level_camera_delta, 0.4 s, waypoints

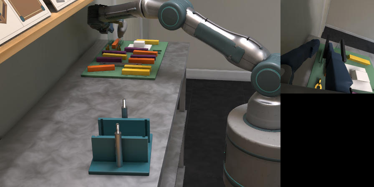R -155 484 1840, 15 46 87, 99 -1 -17, 24. Base. Camera 574, -1 41 91, 100 2 0

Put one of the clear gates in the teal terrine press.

R500501500500500500476 B500500500
